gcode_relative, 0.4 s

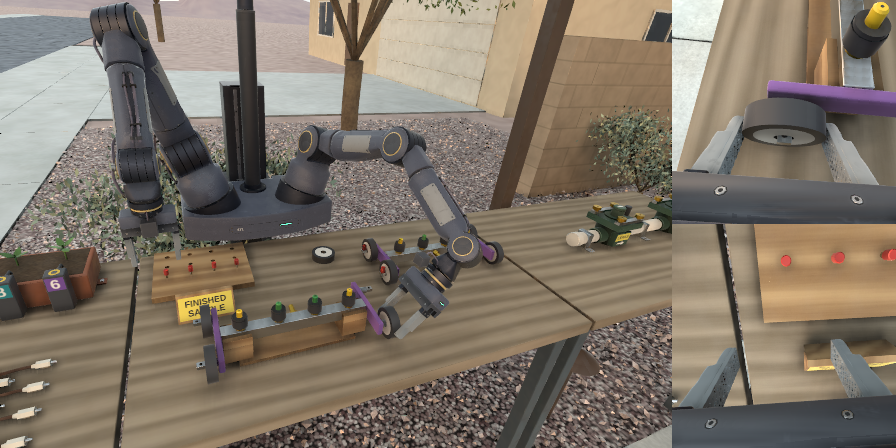R 352 -295 130, 0 1 -100, -2 100 1, 82. L 644 179 57, 0 -70 -71, -100 0 0, 68. Base. Camera 1186 -211 641, -81 35 -47, 37 93 6

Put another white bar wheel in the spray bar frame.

T2 G91 G1 X0.1 Y-9.6 Z0.1 A0.0 B0.0 C0.0 S58.4
